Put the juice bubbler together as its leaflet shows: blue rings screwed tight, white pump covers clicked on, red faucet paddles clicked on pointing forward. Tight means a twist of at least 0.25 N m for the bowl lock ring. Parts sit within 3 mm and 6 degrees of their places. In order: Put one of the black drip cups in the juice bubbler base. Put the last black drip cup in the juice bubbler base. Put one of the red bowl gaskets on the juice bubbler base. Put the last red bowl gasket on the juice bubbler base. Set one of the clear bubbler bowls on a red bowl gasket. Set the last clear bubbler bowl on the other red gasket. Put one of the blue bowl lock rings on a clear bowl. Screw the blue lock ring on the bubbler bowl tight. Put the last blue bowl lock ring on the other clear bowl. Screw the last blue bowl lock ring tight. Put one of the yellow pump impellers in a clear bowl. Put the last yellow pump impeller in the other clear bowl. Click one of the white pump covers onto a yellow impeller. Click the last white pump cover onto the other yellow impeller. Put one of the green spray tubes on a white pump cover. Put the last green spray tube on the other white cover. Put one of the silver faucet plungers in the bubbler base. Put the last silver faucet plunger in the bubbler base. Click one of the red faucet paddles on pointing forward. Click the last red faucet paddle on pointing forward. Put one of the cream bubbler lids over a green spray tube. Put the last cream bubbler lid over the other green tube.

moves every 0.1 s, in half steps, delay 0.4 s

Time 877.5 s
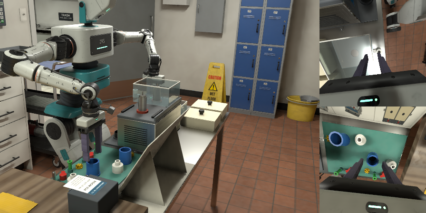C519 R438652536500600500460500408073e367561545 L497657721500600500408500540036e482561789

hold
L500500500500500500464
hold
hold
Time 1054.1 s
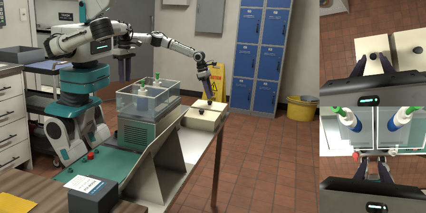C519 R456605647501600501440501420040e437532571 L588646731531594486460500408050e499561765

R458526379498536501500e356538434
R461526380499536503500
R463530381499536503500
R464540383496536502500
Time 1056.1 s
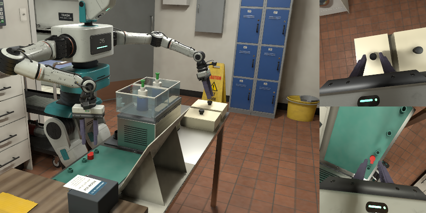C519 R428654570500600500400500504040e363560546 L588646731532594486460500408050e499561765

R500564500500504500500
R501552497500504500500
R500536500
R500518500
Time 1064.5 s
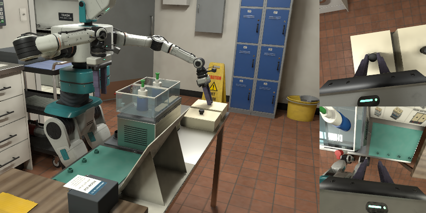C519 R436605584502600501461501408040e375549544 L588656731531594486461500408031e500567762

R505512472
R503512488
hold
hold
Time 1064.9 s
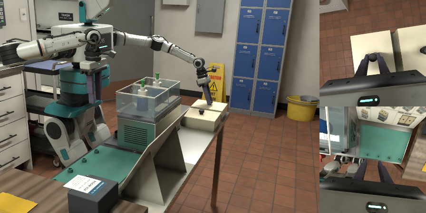C519 R436606568501600500461501408040e366553545 L588656731531594486461500408031e500567762

hold
L500480500
L499456498
L497428493
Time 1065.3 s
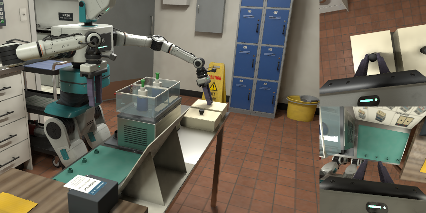C519 R437607567501600500461500408040e366554545 L588656731531594486461500408031e500567762

L491412489e494452522
L483402481
L475402474
L470406465501502502500
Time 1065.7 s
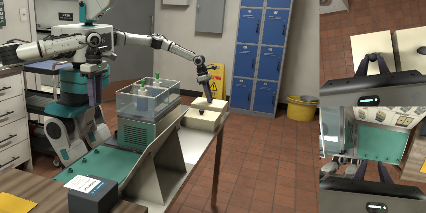C519 R437607567501600500461500408040e366554545 L588645730532594487461500408031e499562765

L463408460499502503500
L458412453e488460512
L454418450e493458503
L449422444
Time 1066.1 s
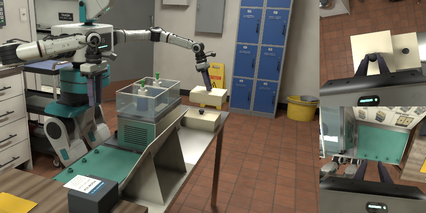C519 R437607567501600500461500408040e366553545 L582624723531594487460500408031e497552769

L448426440499500503500
L445430439
L444432437
L443436435
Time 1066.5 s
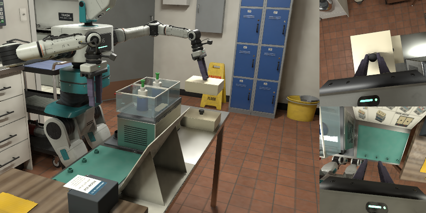C519 R437607567501600500461500408040e366554545 L573608714531594486461500408031e495544771

L442440432499502503500e502464475
L440442432e502460471
L438444433e503462466
L437446431
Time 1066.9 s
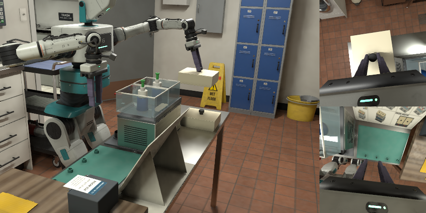C519 R437607567501600500461500408040e366554545 L559592698530594486461499408031e495537768

L436448430499500503500
L436450430
L436452430e498462451
L436454428e495460448
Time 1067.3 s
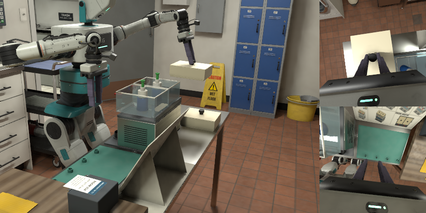C519 R437607567501600500461500408040e366554545 L546580683529595486460498408031e495529761

L436454428e495462443
L436456428499500503500e491464440
R500502500 L435458426e488464438
L433460427e485468435
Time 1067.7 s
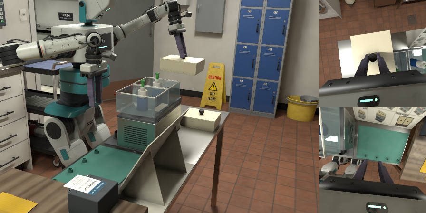C519 R437607567501600500461500408040e366554545 L532569667528595486461498408031e495521750

L433460427e480468434
L433466427498502501500e477472432
L432470425e473474429
L431476423e472478425
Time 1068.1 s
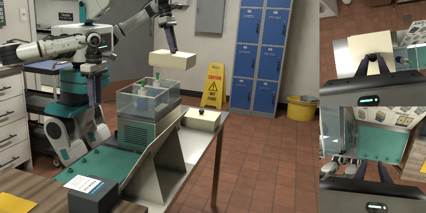C519 R437607567501600500461500408040e366553545 L519561653527595486461497408031e493513735

L431482421e469482424
L429494422498500501500e467488425
L433510427e467496429
L444530437e477506442
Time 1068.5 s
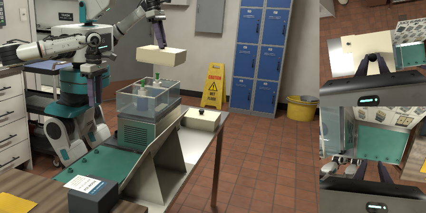C519 R437607567501600500461500408040e366554545 L502554634526595485460497408031e487507719

L457548451e490512456
L471570469499502503500e504518474
L485584485e514524487
L495582493e519526494
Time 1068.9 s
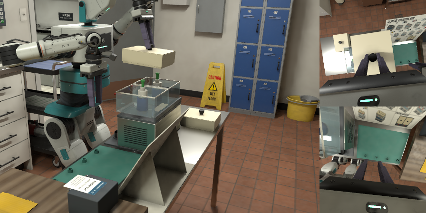C519 R437607567501600500461500408040e366554545 L490557620526595485461497408031e480506704

L497570499e518522496
L499550503e513516499
L501530502
L500514500
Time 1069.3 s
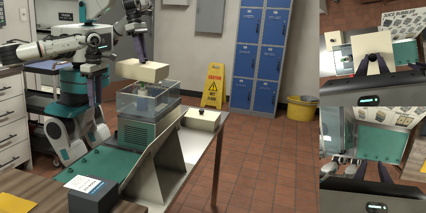C519 R437607567501600500461500408040e366554545 L486574615525596485460496408031e482511700

L500506500
hold
hold
hold
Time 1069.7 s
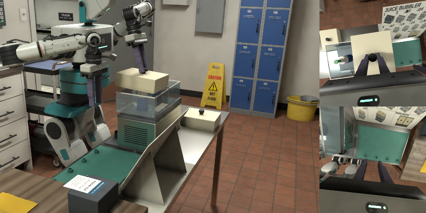C519 R437607567501600500461500408040e366554545 L486583615525596485460496409031e484514699

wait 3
L500500500
L502502499498498501500
L501506502
L501508502
L503508501
L504508500
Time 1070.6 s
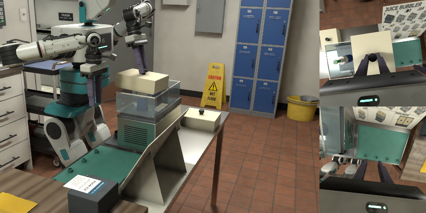C519 R437607567501600500461500408040e366554545 L486583615525596484460495408031e485514699

L505506502501500497500
L502504504500500496500
L499504503502500495500
L498506501504500494500
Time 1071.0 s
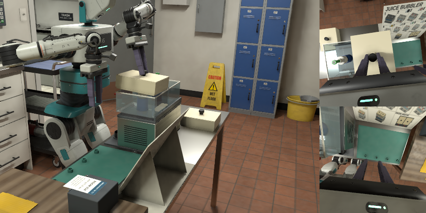C519 R437607567501600500461500408040e366554545 L486585615525596484461495408031e485515699

L496506500504500494500
L496506500502500495500
L496504500502500495500
L496502500
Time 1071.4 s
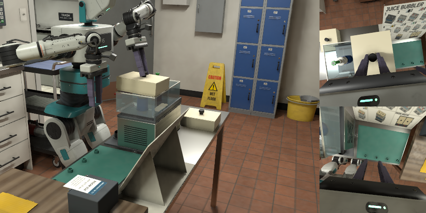C519 R437607567501600500461500408040e366554545 L486587615528595485460497408031e485515699

L497502499
hold
hold
L500502500500500500514
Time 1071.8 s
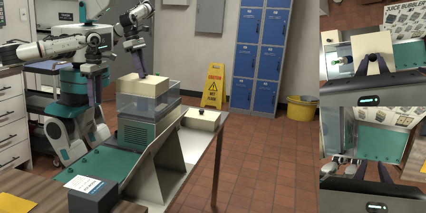C519 R437607567501600500461500408040e366554545 L485588615531594486460500408031e483514697

hold
hold
hold
hold
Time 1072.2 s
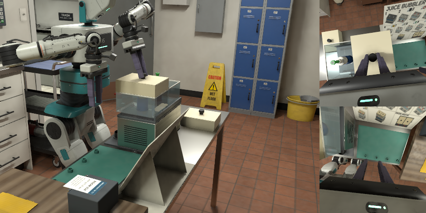C519 R437607567501600500461500408040e366554545 L485588615531594486460500408033e483514697

hold
L500472500
L503444503500500500505
L517436514e495474524
L535446530
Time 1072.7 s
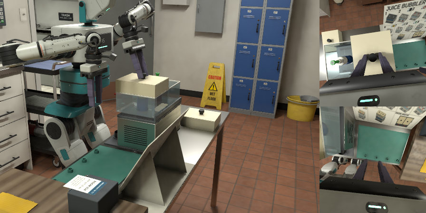C519 R437607567501600500461500408040e366554545 L485588615531594486460500408045e483514697

L563474553
L585504570
L595530577e545520583
L593544577e540526581
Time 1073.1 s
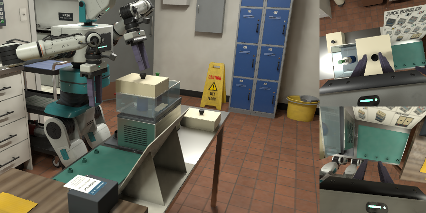C519 R437607567501600500461500408040e366553545 L491575620531594486460499408050e483510702

L590552576e536532578
L590556576e532536573
L589560574e529540570
L588560573e523542567
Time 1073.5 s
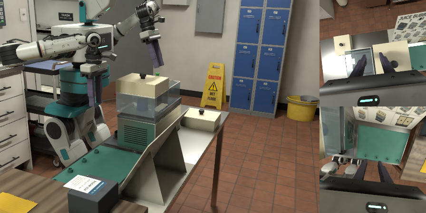C519 R437607567501600500461500408040e366554545 L511582637531594486460499408050e492514719

L587560573e516542563
L587562573e514544557
L586566572e512544552
L583570571e508544544
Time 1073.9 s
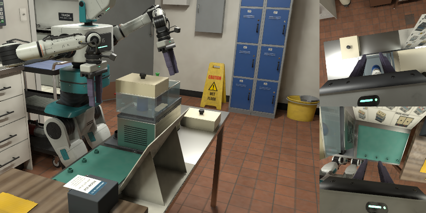C519 R437607567501600500461500408040e366553545 L528594651531594486460499408050e499523735

L580574568e508548538
L579578566e508550529
L573586562e507548521
L565594554e507550512
